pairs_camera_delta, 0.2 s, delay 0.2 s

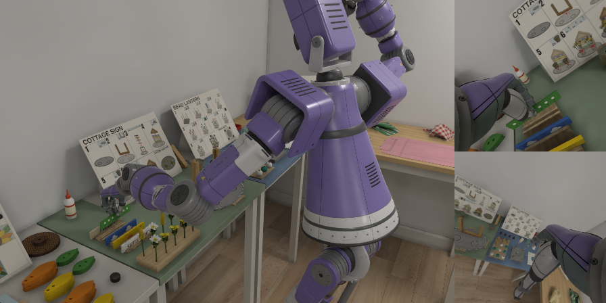R 369 -399 1492, 0 92 39, -68 -28 67, 96, tips 15 -12 123, 21 106 124, 4 106 125, -13 107 122. L -380 207 1357, -11 89 44, 85 31 -42, 1, tips 15 -39 125, 22 -56 126, 3 -55 126, -10 -40 66. Base. Camera 799, 0 -92 -39

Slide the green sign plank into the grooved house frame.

R: position x=+0 y=+0 z=+0 | L: position x=+39 y=-89 z=+5 rotation rx=-0.1 ry=+0.0 rz=-0.1 grip=-1 thumb thumb_x=+1 thumb_y=-12 thumb_z=-4 index index_x=+0 index_y=+6 index_z=-2 middle middle_x=+1 middle_y=+6 middle_z=-3 ring ring_x=+0 ring_y=+0 ring_z=+0
